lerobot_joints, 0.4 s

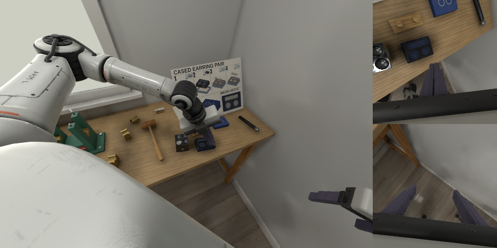R joints 71 74 -77 135 -116 83 71, 402 -298 101, 34 -5 -94, -16 -99 0, 94. L joints 99 47 -110 120 -102 52 113, 453 98 98, 27 -34 -90, 53 -73 43, 0. Torso joints 405. Base. Head 30 47. Camera 139 39 524, 59 34 -73, 50 -87 0
{"right_j1.pos": 71.0, "right_j2.pos": 74.2, "right_j3.pos": -77.4, "right_j4.pos": 134.9, "right_j5.pos": -116.4, "right_j6.pos": 82.7, "right_j7.pos": 70.5, "right_grip.pos": 73, "left_j1.pos": 99.2, "left_j2.pos": 46.8, "left_j3.pos": -110.2, "left_j4.pos": 119.5, "left_j5.pos": -102.2, "left_j6.pos": 51.5, "left_j7.pos": 112.9, "left_grip.pos": 0, "t1.pos": 404.9, "forward.pos": 0.0, "left.pos": 0.0, "turn_left.pos": 0.0, "pan.pos": 29.7, "tilt.pos": 47.0}

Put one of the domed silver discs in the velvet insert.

{"right_j1.pos": 71.0, "right_j2.pos": 74.2, "right_j3.pos": -77.4, "right_j4.pos": 134.9, "right_j5.pos": -116.4, "right_j6.pos": 82.7, "right_j7.pos": 70.6, "right_grip.pos": 73, "left_j1.pos": 96.4, "left_j2.pos": 44.6, "left_j3.pos": -110.1, "left_j4.pos": 120.8, "left_j5.pos": -110.0, "left_j6.pos": 51.1, "left_j7.pos": 125.6, "left_grip.pos": 1, "t1.pos": 404.9, "forward.pos": 0.0, "left.pos": 0.0, "turn_left.pos": 0.0, "pan.pos": 29.6, "tilt.pos": 47.0}
